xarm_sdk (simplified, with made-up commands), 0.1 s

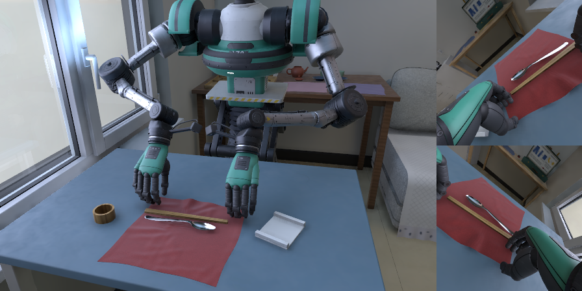R 511 -123 20, -1 2 -100, 100 0 -1, 31, tips 15 25 124, 21 71 125, 4 70 125, -13 71 122, -28 72 109. L 513 91 20, -2 1 -100, -100 -1 2, 30, tips 15 -25 124, 21 -69 125, 4 -70 125, -13 -71 122, -28 -73 109. Base. Camera 1180 264 478, -88 -29 -39, -30 95 -3
right.set_servo_cartesian([510.9, -122.5, 20.1, -179.4, -1.0, 90.1])
right.set_gripper_position(271)
right.move_thumb(15.1, 25.0, 124.4)
right.move_index(21.0, 70.9, 125.1)
right.move_middle(3.8, 70.2, 125.5)
right.move_ring(-12.7, 70.7, 121.7)
right.move_little(-28.0, 72.3, 109.0)
left.set_servo_cartesian([513.5, 91.1, 19.7, 178.7, 0.5, -89.5])
left.set_gripper_position(262)
left.move_thumb(15.2, -25.0, 124.1)
left.move_index(21.0, -69.3, 125.4)
left.move_middle(3.6, -69.9, 125.2)
left.move_ring(-12.6, -70.8, 121.7)
left.move_little(-27.7, -72.6, 109.0)
base.move(0.0, 0.0, 0.0)

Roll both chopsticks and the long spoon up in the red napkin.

right.set_servo_cartesian([513.5, -121.6, 19.4, -179.5, -1.1, 90.1])
right.set_gripper_position(267)
right.move_thumb(15.1, 24.0, 124.4)
right.move_index(21.0, 68.9, 125.1)
right.move_middle(3.8, 69.9, 125.5)
right.move_ring(-12.7, 70.3, 121.7)
right.move_little(-27.9, 71.8, 109.0)
left.set_servo_cartesian([515.7, 91.0, 19.3, 178.7, 0.5, -89.5])
left.move_thumb(15.2, -24.0, 124.1)
left.move_index(21.1, -68.7, 125.5)
left.move_middle(3.6, -69.6, 125.3)
left.move_ring(-12.6, -70.4, 121.7)
left.move_little(-27.6, -72.7, 109.0)
base.move(0.1, -0.1, 0.0)
